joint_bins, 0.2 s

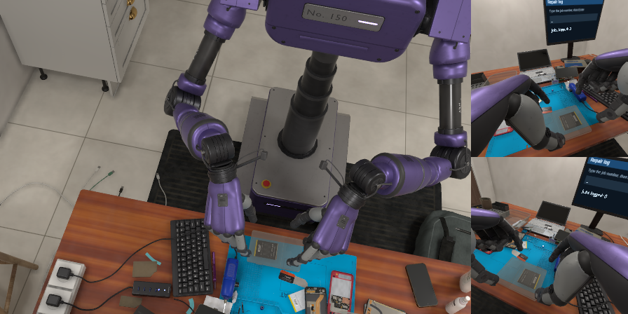R joints 34 20 -22 110 32 -85 40, 795 -164 109, -1 41 -91, 100 2 0, 63, tips 26 20 217, 26 143 219, 11 76 130, -17 71 116, -37 69 104. L joints 45 21 -47 108 27 -73 69, 786 -13 101, 4 -51 -86, -100 -3 -2, 74, tips 26 -13 218, 26 -150 220, 11 -76 130, -17 -70 115, -37 -68 104. Torso joints 408. Camera 1466 -195 1694, -52 -4 -85, -18 98 7

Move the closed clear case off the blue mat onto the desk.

126 122 124 126 122 134 131 96 128 128 128 128 128 128 128 128 128 128 128 128 128 128 128 135 137 131 140 138 113 125 111 128 128 128 128 128 128 128 128 128 128 128 128 128 128 128 128
